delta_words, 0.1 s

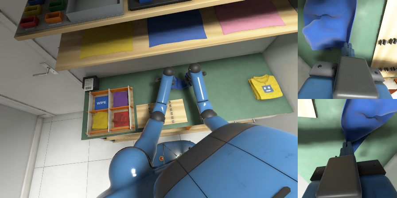R 212 992 518, 0 100 0, -36 0 93, 2. L 46 1003 509, 0 100 0, -20 0 -98, 2. Base. Camera 1044, -10 92 38, 99 11 0

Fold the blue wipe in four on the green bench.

R up 4 open 3 L up 4 tipaway 0 open 1 B500500500
